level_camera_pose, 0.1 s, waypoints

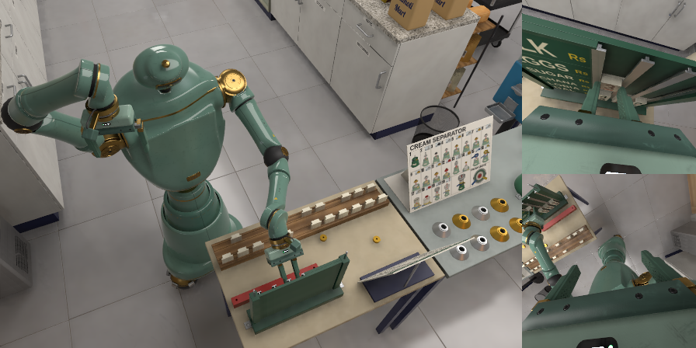R -353 732 640, 2 100 -5, -99 2 -13, 110. L 96 1187 483, 28 70 -66, -92 0 -39, 31. Base. Camera 1364, 0 79 61, 100 0 0
R412683410502600495401502487110 L524797371528570434408500461031 B500500500

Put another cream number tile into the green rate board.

L524807371528570434408500460020
